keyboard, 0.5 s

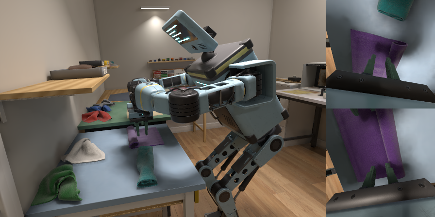R -156 346 1021, 4 98 -22, -98 0 -20, 28. L -121 347 876, -2 99 11, -98 0 -20, 28. Base. Camera 1162, -1 25 97, 100 5 0

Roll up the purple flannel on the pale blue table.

R> a23 r2 s5 i1 l8 L> a24 r2 s5 i2 l8
